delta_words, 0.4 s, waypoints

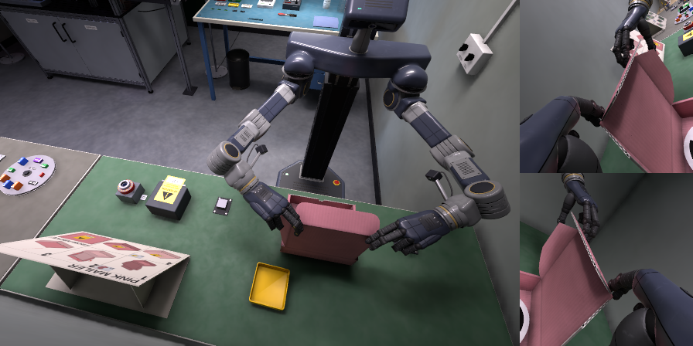R 69 608 277, 32 91 -26, 70 -41 -58, 89, tips 15 -5 124, 24 99 125, 6 98 125, -10 40 66, -21 39 60. L 333 609 225, -39 91 -13, 87 41 28, 89, tips 15 5 124, 24 -98 125, 7 -98 126, -10 -40 66, -22 -39 59. Base. Camera 1699, 1 81 59, 100 -1 0

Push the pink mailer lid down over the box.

R right 38 down 5 away 7 cw 2 close 1t500500500i500500500m500500500r500500500l499500500 L left 33 down 5 away 21 ccw 1 tipleft 1 close 1t500500500i500500500m500500500r500500500l500500499 B500500500
